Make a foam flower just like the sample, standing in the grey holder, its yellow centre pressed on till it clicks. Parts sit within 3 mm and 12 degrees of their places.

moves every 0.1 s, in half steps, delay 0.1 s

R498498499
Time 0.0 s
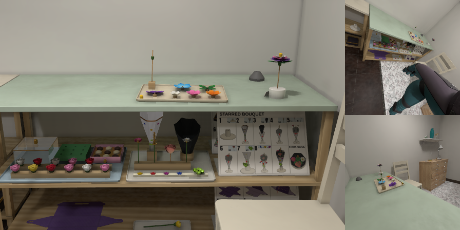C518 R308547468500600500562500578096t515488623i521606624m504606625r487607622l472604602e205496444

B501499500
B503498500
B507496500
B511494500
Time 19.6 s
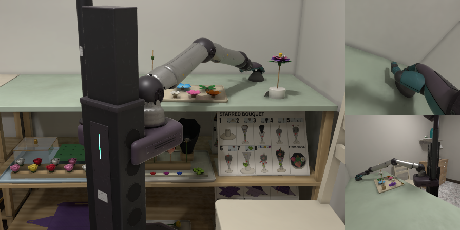C518 R605609749526589537553455571019t573571589i521600626m504611624r488607621l471603603e531556637

R514512509513500513500r500494501
R510512503510500509500i499501499
R504508499r500498501
R501504496503500503500i499501500
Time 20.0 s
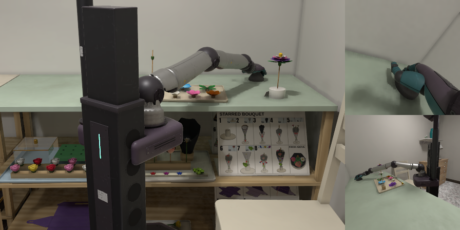C518 R608612751518588543557454568020t573571589i522602625m504611625r487606621l471603603e534564637

R499498497i500498501
R499498497i500499501
hold
Ri499498501
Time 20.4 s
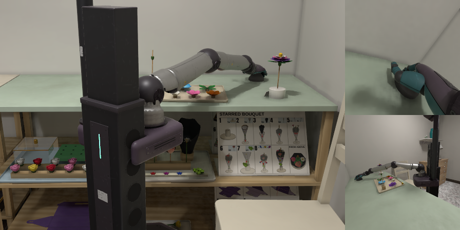C518 R608612751517588544558454568021t573571589i521603625m504611625r487606622l471603603e535565637

R497500495i499496501
R496500492497500501500
R495500490495500503500i499497501
R494502487492500504500i499500500
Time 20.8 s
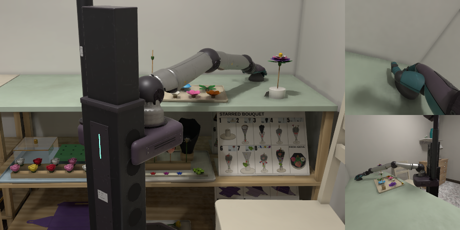C518 R608612751517588544558455568020t573571589i521602626m504611625r487606622l471603603e535565637

R492500485492500504500i499502499
R493498483492500506500i498502499
R492496480491498508500
R490496478489498509500i498502499
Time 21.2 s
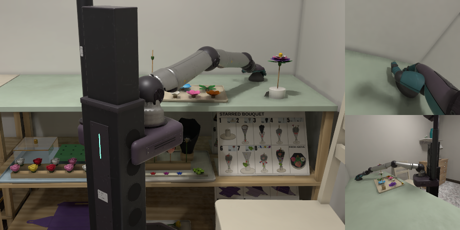C518 R606612750514591539559460571022t573571589i521605624m504611625r487606622l471603603e534563637

R490496474488498511500
R488494471486498510500i497501499r501497500
R486492470486500510500r501493501
R485492470486500510500i498499500r501490502
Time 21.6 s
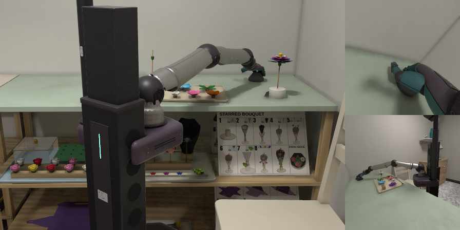C518 R604611747509594534559468574023t573571589i521607624m504612625r487609621l471603603e534560636

R483492469486500510500i499499500r502487503
R483492469486498510500i500499500r502485504
R482494471488498511500i501501499r502485504
R481496473489498509500i502504498r503485503
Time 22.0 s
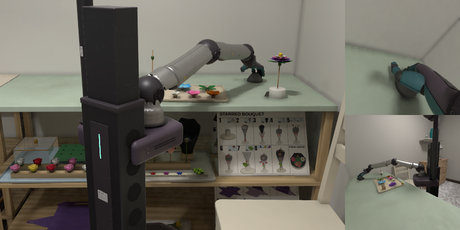C518 R602610742504597526560477577021t573571589i520603625m504611625r487605622l471603603e534556634

R483498475491500508500i503508497r503487502
R486500479494500506500i502508497r502490502
R490500486i500505498r501492501
R494502492497500503500i499498501r499494500
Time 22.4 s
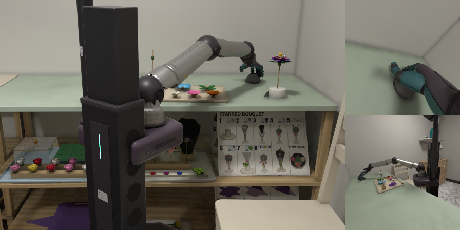C518 R600609739500598522560483578023t573571589i523608623m504611625r489604622l471603603e534552633

R496502494i498496501r498495500
Ri499497501r497494500
Ri499498501r497494501
Ri499496501r498494502
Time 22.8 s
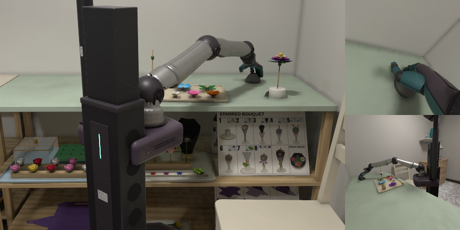C518 R599609739499598521560484578022t573571589i521606624m504611625r486606621l471603603e534552633

R498498493i499493502r500494503
R495500490i499492502r502494504
R490500484i499492502r505494504
R485500476497500503500i498494502r506495502
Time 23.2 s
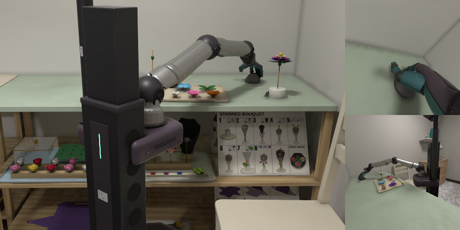C518 R599609738499598521560484578021t573571589i521603625m504611625r486605623l471603603e534551633

R479502468i498499500r507495500
R473502460494500504500i497506498r505501497
R469500454494500504500i497508497r503506496
R464498448494500504500i496508497r500506496
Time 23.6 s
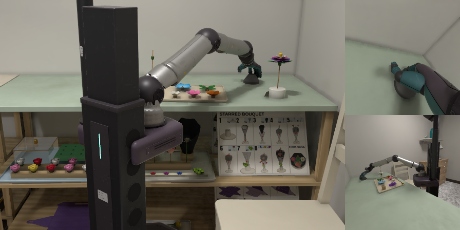C518 R596609734498598519560486579022t573571589i521604625m504611625r491608621l471603603e533545630

R465496447494500504500i497506497r496500498
R463496446494500504500i499501499m500496501r493492501
R463494446494500504500i501496501m500492502r494490503
R463496446494500504500i501496502m500489503
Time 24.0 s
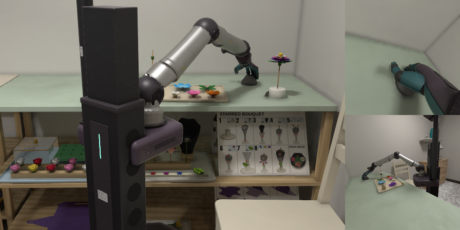C518 R590608726496599517560489579027t573571589i518611622m504615624r486612618l471603603e531535624

R463496446494500504500m500487503
R464498448494500504500m500486502
R467498452494500504500
R472498457494500504500m501490501
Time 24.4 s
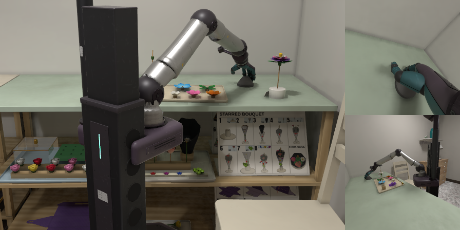C518 R584607718494599514560492580022t573571589i519608623m504609625r484607620l471603603e528527619

R476498463494500504500m501495500
R480500470m500499500
R487500477m500503499
R490500484m499506499
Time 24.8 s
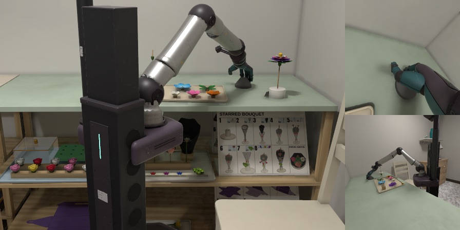C518 R580607713492599512560495580022t573571589i519608623m504609625r484608620l471603603e526522615

Rm499507499
R499496496m498505500
R502490501m499500501
R505480504m500496501
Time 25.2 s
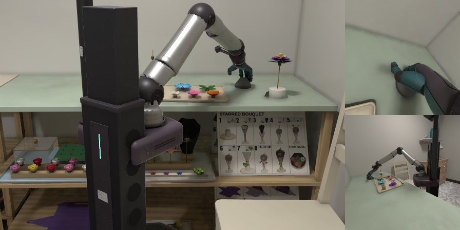C518 R580607712492599511560495580026t573571589i519608623m503617624r484610619l471603603e526521614

R503476503
Rm501497500
Rr499497500
hold
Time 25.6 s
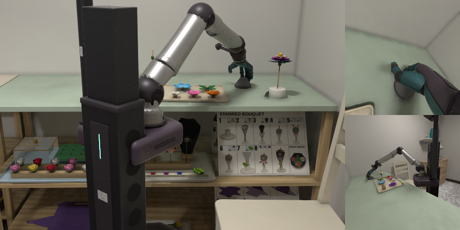C518 R580604713492599511560496580023t573571589i519608623m504612625r484604621l471603603e526521615

hold
R501498498
hold
R503498499
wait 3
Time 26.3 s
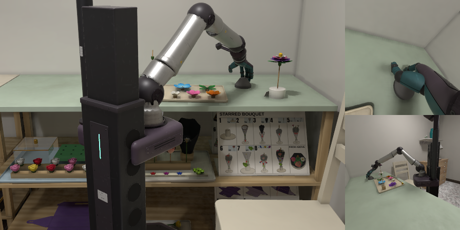C518 R581604713492599511560496580023t573571589i519608623m504612625r483603620l471603603e526521615

hold
R498494499
R498482499e502486501
R498466499e502470501
R501450498e502454501
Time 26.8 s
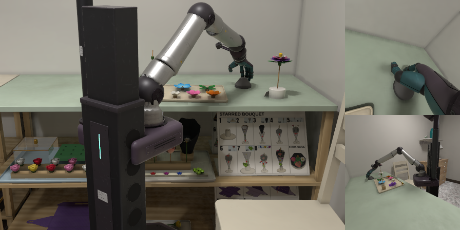C518 R581602713492599511560496580023t573571589i519608623m504612625r483603620l471603603e526521615

R501438498e500446500
R501434498e500444500
R499436497e500444500
R499442497e500446500
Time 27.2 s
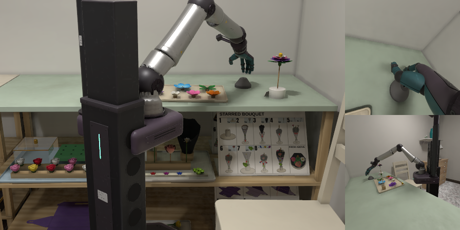C518 R581593713492599511560496580023t573571589i519608623m504612625r483603620l471603603e526512614

R499444497e502448501
R501444498e502448501
R501444498e502448501
R501446498e501448503
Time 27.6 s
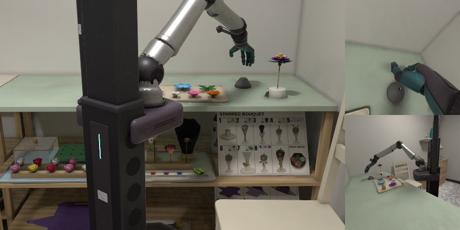C518 R581583713492599511560496580023t573571589i519608623m504612625r483603620l471603603e526503614

R499444497e501448503
R499444497e499448502
R499444497e499448502
R499446497e501448503
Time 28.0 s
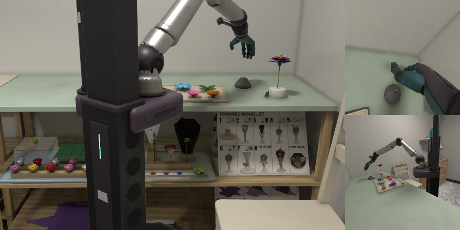C518 R581574713492599511560496580023t573571589i519608623m504612625r483603620l471603603e525494614

R501452498e503450503
R501462498e505456504
hold
R499490497
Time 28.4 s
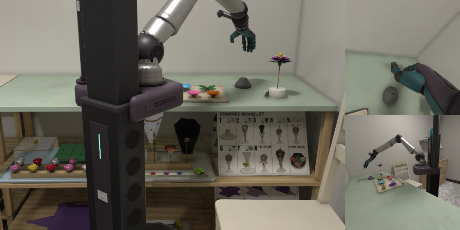C518 R581567713492599511560496580023t573571589i519608623m504612625r483603620l471603603e526485614

hold
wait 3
Rl500501499
Rt501493506i499500500m500494501r499499500
Rt497469523i498499500m500470498r500488500l500497502
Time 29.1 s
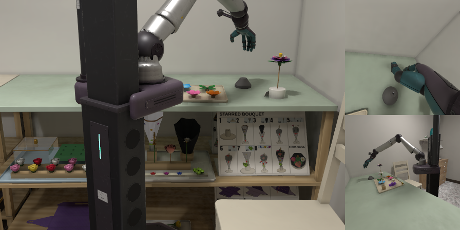C518 R581567713492599511560496580023t573571589i519608623m504612625r483603620l471602603e526484615

Rt474441535i497499500m501443479r505452486l502472506
Rt451433529i497499500m502441455r507440462l505444490
Rt449444513i498499500m502463457r505456452l507442463
Rt466468500m501488474r502483459l505466454
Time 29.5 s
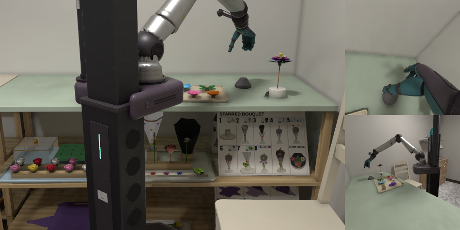C518 R581567713492599511560496580053t542509626i516606623m505549594r489547596l474558605e526484615

Rt487485497m501497492
Rt493495498m500500494r500500493l504501488
Rr500500498l502501495
Rt496500500l501500498
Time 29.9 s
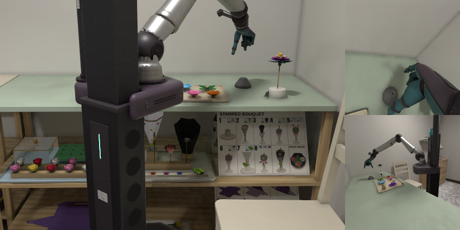C518 R581566713492599511560496580072t518488623i516605624m506543576r490541567l478538563e526484615

Rl501500498
Rl500501499
hold
hold
Rl500500499
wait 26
R485498495t500508502i500486502
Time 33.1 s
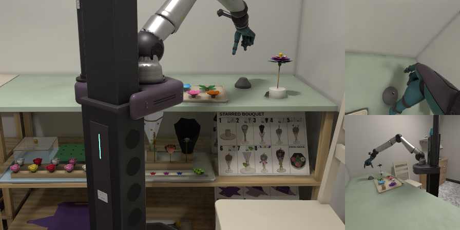C518 R581566713492599511560496580072t515488623i516605624m506544574r490541566l478539560e526484615

R465496493500498500500t500512502i500482502
R430492490499496497500t500512501i500484501
R404488486t500511500i500488500
R380484482497494497500t500509499i500488500
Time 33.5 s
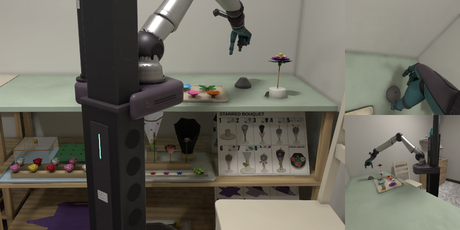C518 R574566712492599511559496581051t515500625i516588625m506544574r490541566l478539560e523481614

R368480480497492497500t500511500i500488500
R361476480495490496500t500511500i500488500
R361474480495490496500t500511500i500495500
R361472480495490496500t500510500i500495500
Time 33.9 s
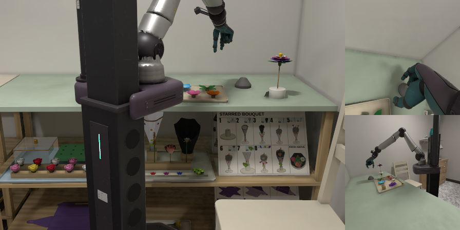C518 R552563710494599509555496583031t515512625i516573626m506544574r490541566l478539560e510472611

R362472478495488496500t500509500
R362472478495488496500t500507499i500488498m500500499r500500499
R362472478495488496500t500503500i499499500m501500500r501500500
R362470478495488496500t501510498i501490498m500500499r500500499l501500499
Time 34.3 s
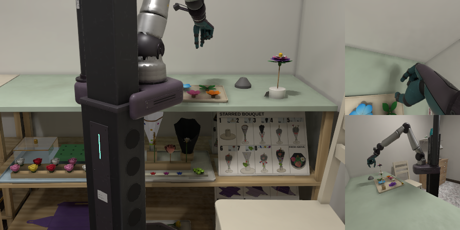C518 R530559707496600506550497587017t515523624i516566625m506544574r490541566l478539560e496465606

R361472480495488496500t500500501i500505501m500500501r500500501l501500500
R361472480495490496500t500499500
R361476480495490496500t499496501i499506501
R366480480495490496500
